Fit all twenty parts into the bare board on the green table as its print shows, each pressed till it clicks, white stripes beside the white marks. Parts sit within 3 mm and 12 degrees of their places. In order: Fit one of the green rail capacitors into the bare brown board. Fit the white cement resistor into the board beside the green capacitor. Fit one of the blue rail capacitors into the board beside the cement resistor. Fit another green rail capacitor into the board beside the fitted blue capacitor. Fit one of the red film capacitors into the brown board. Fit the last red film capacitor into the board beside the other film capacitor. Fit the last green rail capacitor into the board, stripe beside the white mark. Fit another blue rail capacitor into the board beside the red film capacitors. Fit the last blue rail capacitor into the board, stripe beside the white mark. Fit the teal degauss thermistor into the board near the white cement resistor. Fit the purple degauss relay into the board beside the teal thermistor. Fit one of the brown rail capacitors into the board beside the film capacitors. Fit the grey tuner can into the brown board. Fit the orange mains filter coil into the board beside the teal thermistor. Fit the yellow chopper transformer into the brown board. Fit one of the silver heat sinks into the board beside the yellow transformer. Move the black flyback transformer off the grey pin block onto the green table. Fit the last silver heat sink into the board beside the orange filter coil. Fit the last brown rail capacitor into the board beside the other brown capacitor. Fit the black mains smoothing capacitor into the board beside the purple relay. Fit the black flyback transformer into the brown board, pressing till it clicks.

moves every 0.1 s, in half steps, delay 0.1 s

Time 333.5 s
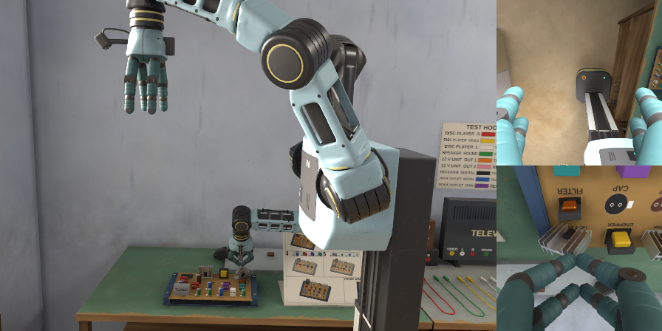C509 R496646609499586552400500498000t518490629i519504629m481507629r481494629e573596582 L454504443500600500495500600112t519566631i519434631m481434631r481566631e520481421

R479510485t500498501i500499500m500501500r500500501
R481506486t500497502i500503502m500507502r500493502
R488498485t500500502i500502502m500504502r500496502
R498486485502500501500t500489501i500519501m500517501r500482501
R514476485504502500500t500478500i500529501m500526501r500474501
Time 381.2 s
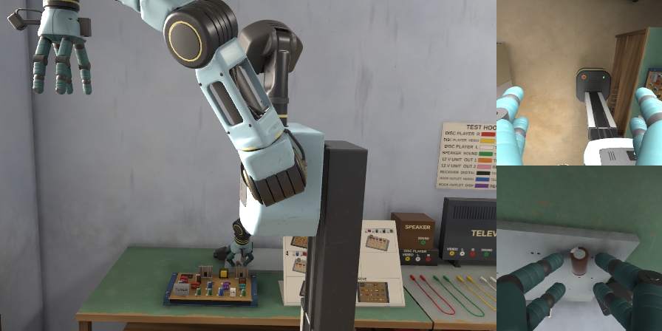C509 R494664650491585553401500483032t518476631i519524631m481523631r481476631e542591564 L416497443500600500495500600112t519566631i519434631m481434631r481566631e481474420

hold
Ri500499500m500499500r500501500
Rt500504499i500493499m500494499r500506499
Rt500505500i500495500m500496500r500505500
Ri500495500m500496500r500505500
Rt500504500i500496500m500496500r500504500
Rt500504500i500495500m500496500r500504500
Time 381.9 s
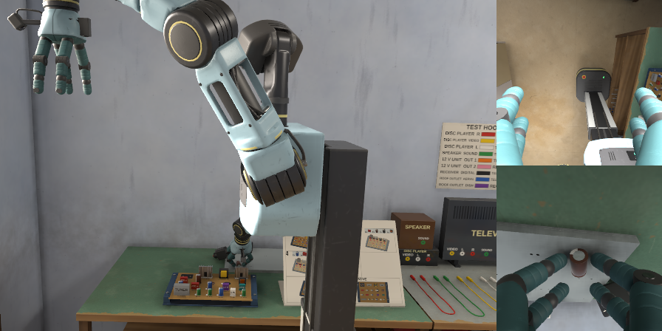C509 R494664650491585552401500483023t518480631i519520631m481520631r481481631e542591564 L416497443500600500495500600112t519566631i519434631m481434631r481566631e481474420

Rt500505500i500495500m500496500r500504500
Rt500504500i500495500m500496500r500504500
Rt500499500i500501500m500496500r500504500
Rm500496501r500504501
Rm500496500r500504500
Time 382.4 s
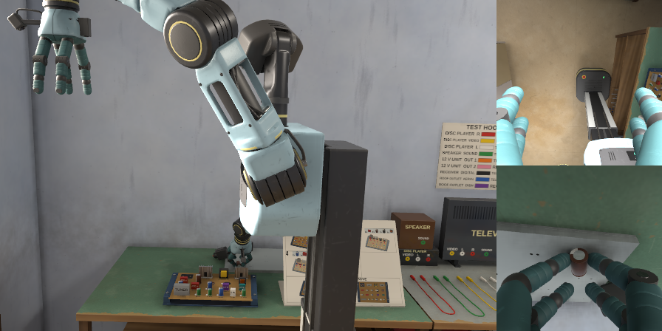C509 R494664650491585552401500483016t518484631i519516632m481514631r481487631e542591564 L416497443500600500495500600112t519566631i519434631m481434631r481566631e481474420

Rm500495500r500505500
Rm500495500r500506500
Rm500495500
Ri500499500m500497500r500502500
Rt500504499i500494498m500495498r500505497
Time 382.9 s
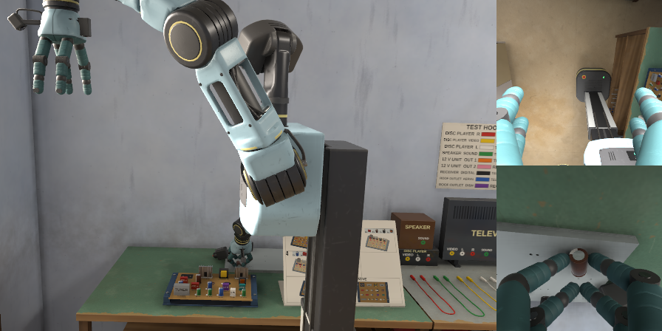C509 R494664650491585552401500483018t518483631i519517631m481507631r481493632e542591564 L416497443500600500495500600112t519566631i519434631m481434631r481566631e481474420

Rr500505497
Rt500504499
hold
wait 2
R501494498498500499500
R498490499496500500500
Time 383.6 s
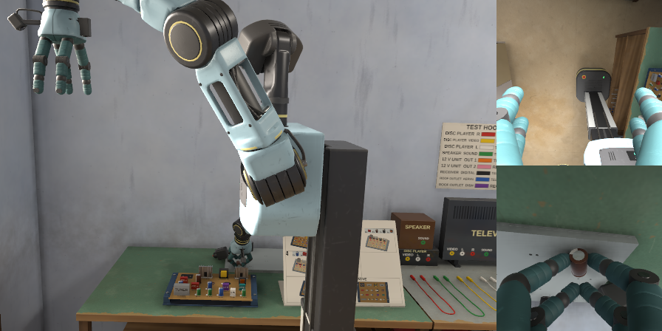C509 R494664650491585552401500483015t518484631i519515631m481506631r481494631e542591564 L416497443500600500495500600112t519566631i519434631m481434631r481566631e481474420

R492482498487504499500
R485478493478508498500
R476478485467514496500
R472484473460516496500i500494499r500505498
R469492462454516495500t500504498i500494498m500495497r500506497
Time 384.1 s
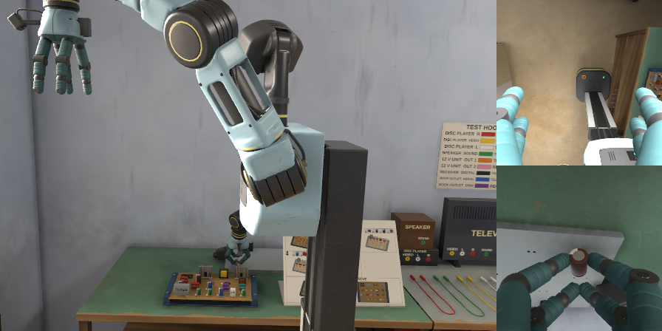C509 R491661649495591541401500488015t518484631i519515631m481506631r481494631e541591567 L416497443500600500495500600112t519566631i519434631m481434631r481566631e481474420

R470500453453514497500i500493498m500494497r500507497
R476508452452510498500t500505499i500492498m500493497
R481514458456508499500t500505499i500492497r500507497
R490514470463506499500
R495514481474504500500
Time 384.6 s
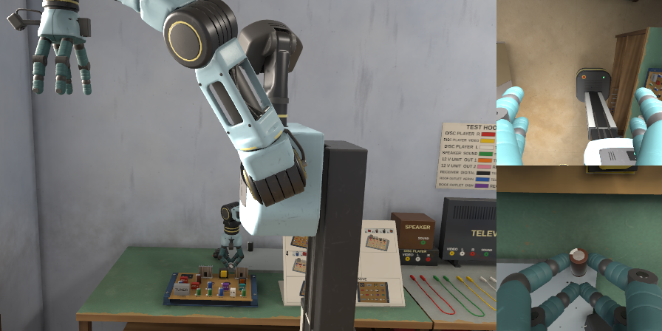C509 R486663639500599511400500497014t518484631i519515631m481506631r481494630e534592574 L416497443500600500495500600112t519566631i519434631m481434631r481566631e481474420

R500508488
R501504494493500500500
hold
hold
hold
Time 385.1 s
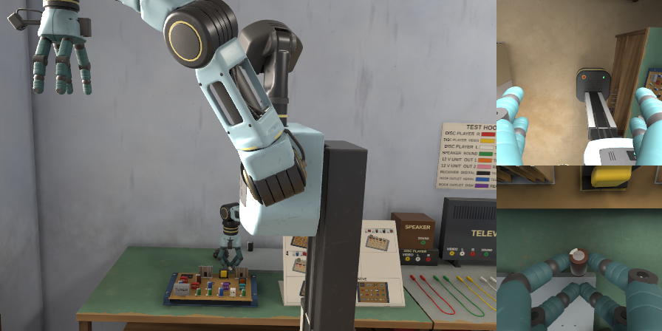C509 R486664638500600502400500497014t518484631i519515631m481506631r481494630e531592577 L416497443500600500495500600112t519566631i519434631m481434631r481566631e481474420

R503504502
R505510503t500504499i500494498m500495498r500506498
R506512506t500503499r500505498
R503510507i500495498m500496498
R502506508r500504498
R500500507502500501500
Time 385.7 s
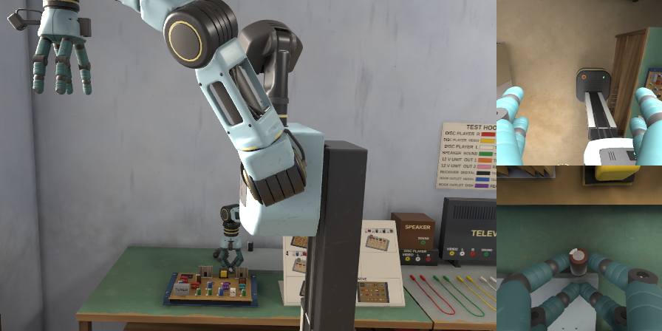C509 R486666638500600502400500498014t518484631i519515631m481506631r481494631e531592578 L416497443500600500495500600112t519566631i519434631m481434631r481566631e481474420

R501496506506500501500t500503499
R502492504511500502500i500496499m500497499
R502490504514500499500
R502488504517500499500
R502490504519500500500
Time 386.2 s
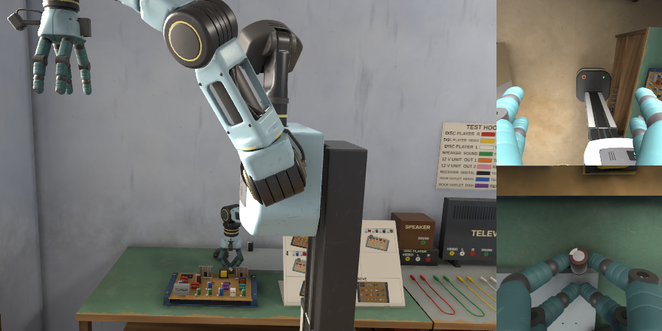C509 R486666640500600506400500497015t518484631i519515631m481507631r481494631e531592577 L416497443500600500495500600112t519566631i519434631m481434631r481566631e481474420

R501488506521500501500
R501488506522500502500r500503499
R501488506523500500500e510504473
R501488506523500500500e508504472
R502490504522500499500
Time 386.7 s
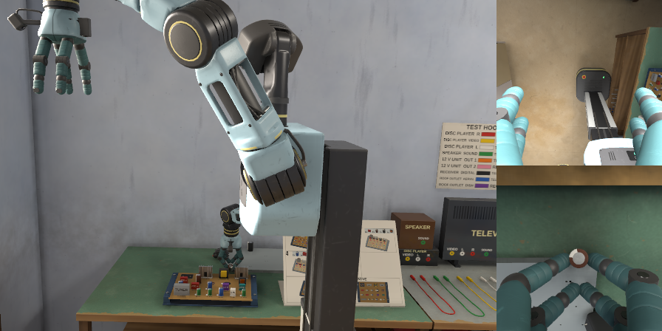C509 R486663642499598521400500497015t518484631i519515631m481507631r481494631e534593573 L416497443500600500495500600112t519566631i519434631m481434631r481566631e481474420

R501490506521500501500
R501492506521500501500
R500492507521500501500
R501494506521500501500
R501494506519500500500
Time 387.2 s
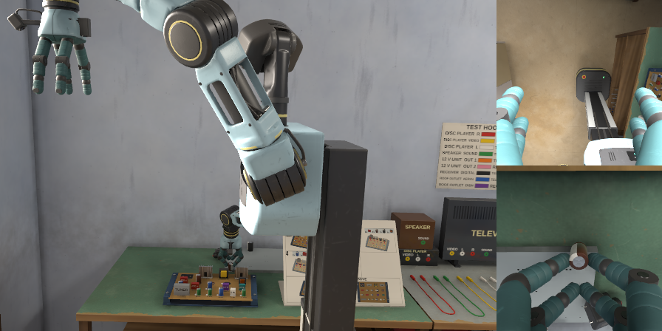C509 R486662643499594535400500498015t518484631i519515631m481507631r481494631e536593568 L416497443500600500495500600112t519566631i519434631m481434631r481566631e481473420

R502494504516500501500
hold
hold
hold
hold
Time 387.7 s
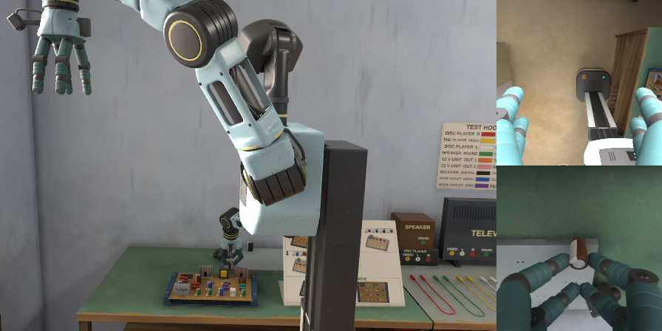C509 R486661645499590543400500498015t518484631i519515631m481507631r481494631e537593566 L416497443500600500495500600112t519566631i519434631m481434631r481566631e481473420

R501496498t500505498i500490496m500492496r500508496
R501492498t500509497i500484494m500486493r500515493
R501482498t500512495i500480491m500482490r500518490
R502472497
R504458482500506500500t500508497i500487495m500488494r500512494
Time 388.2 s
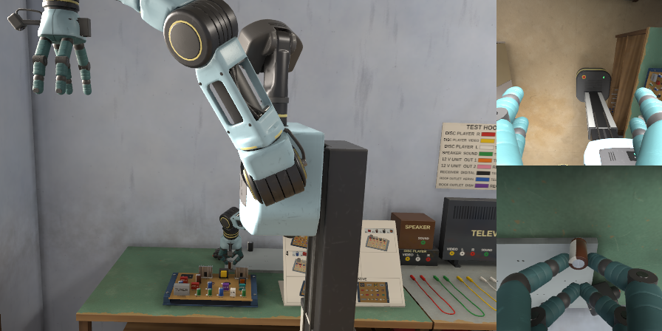C509 R486660644499590544400500498013t518485630i519514631m481506630r481495630e537593565 L416497443500600500495500600112t519566631i519434631m481434631r481566631e481473420

R506448464500514500500t500504499i500492497m500493497r500507497
R507446446500528500500t500505498i500491496m500492496r500508496
R506452438500538500500t500507498i500489495m500490495r500510495
R504460437500546500500t500509497i500487494m500487494r500512494
R502468440500550500500t500510497i500485494m500486493r500514493
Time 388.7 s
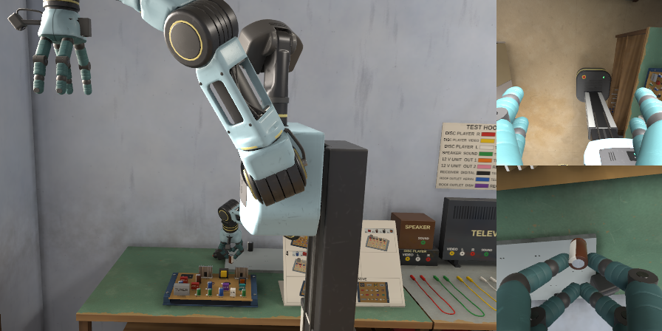C509 R487651638504590543400500509013t518485630i519514631m481506630r481495630e539594560 L416497443500600500495500600112t519566631i519434631m481434631r481566631e481473420

R499474445500552500500t500511496i500483493m500484492r500516492
R496480449500552500500t500512496i500481492m500482491r500517491
R496484453500552500500
R494486456500552500500
R492488460500552500500t500512495
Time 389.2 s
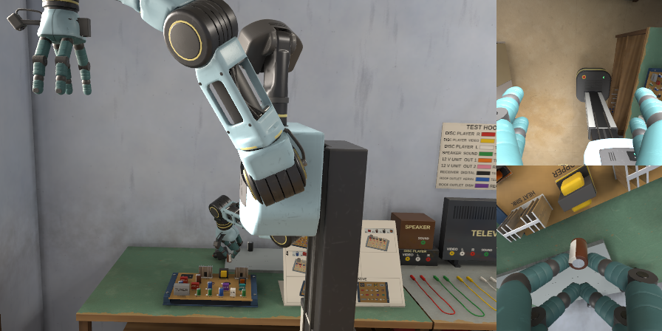C509 R487645627518590540410499543012t518485631i519514630m481506630r481495630e532597551 L416497443500600500495500600112t519566631i519434631m481434631r481566631e482473420

R491488461501552498500
R491490464499550497500
R490492466498550499500t500510496i500483493m500485492r500515492
R489494468500550500500t500506498i500489496m500490495r500510495
R488496467500552500500t500504499i500492497m500493497r500507497
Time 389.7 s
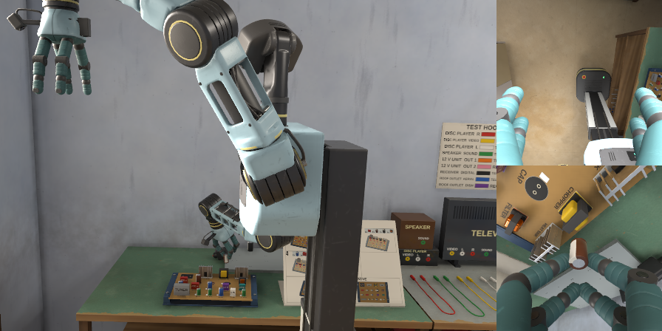C509 R486643619530590532428500570012t518486630i519514631m481506630r481495630e522600547 L416497443500600500495500600112t519566631i519434631m481434631r481566631e482473420

R488496467500552500500
R488496469500552500500
R487498471500552500500t500505498
R486500473500550500500
R485500474500550500500
